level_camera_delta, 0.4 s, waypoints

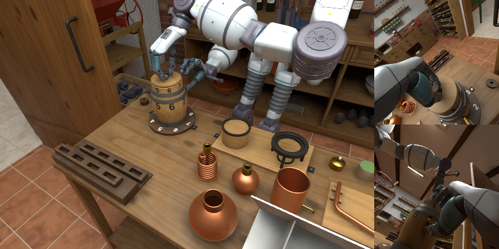R -34 516 934, -52 14 -84, -7 -99 -12, 67, tips 21 13 154, 34 100 154, 9 101 154. L -109 418 821, -2 100 0, 74 1 68, 16, tips 21 -37 152, 30 -76 155, 6 -70 155. Base. Camera 654, -4 64 77, 100 6 0

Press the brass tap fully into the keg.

R499500499495500504480t500510500i500500500m500499500 L500503501501500499485t502487496i499512496m500504498 B500500500
